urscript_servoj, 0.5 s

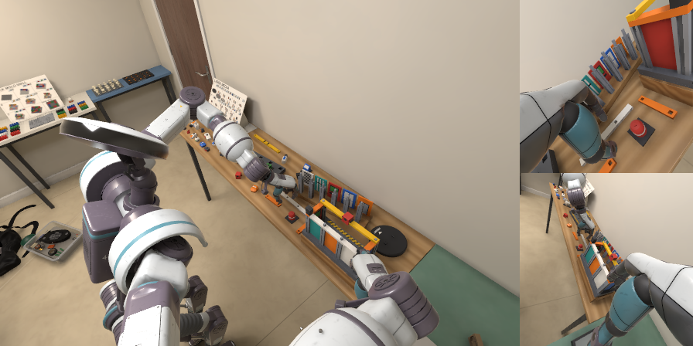R joints 72 122 -49 116 141 -57 -56, 430 -568 344, 0 0 -100, 71 70 0, 119, tips 21 -14 152, 30 130 154, 6 130 154. L joints 125 30 -116 121 42 -61 88, 641 -38 95, 3 2 -100, -94 35 -2, 27, tips 21 -26 153, 22 -91 155, 9 -54 93. Torso joints 442. Camera 105 -689 1065, 39 62 -68, 78 -61 -11
servoj([1.2512, 2.1308, -0.8598, 2.0170, 2.4523, -0.9878, -0.9802]) # right
rq_move(0) # right
set_thumb([0.021, -0.014, 0.152]) # right
set_index([0.030, 0.130, 0.154]) # right
set_middle([0.006, 0.130, 0.154]) # right
servoj([2.1730, 0.5303, -2.0242, 2.1099, 0.7336, -1.0731, 1.5361]) # left
rq_move(198) # left
set_thumb([0.021, -0.026, 0.153]) # left
set_index([0.022, -0.091, 0.155]) # left
set_middle([0.009, -0.054, 0.093]) # left
set_torso([0.442])

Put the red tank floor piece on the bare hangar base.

servoj([1.2526, 2.1308, -0.8637, 2.0179, 2.4530, -0.9861, -0.9821]) # right
set_middle([0.006, 0.130, 0.155]) # right
servoj([2.1310, 0.4475, -2.0243, 2.0844, 0.6965, -1.0515, 1.5363]) # left
set_index([0.022, -0.091, 0.154]) # left
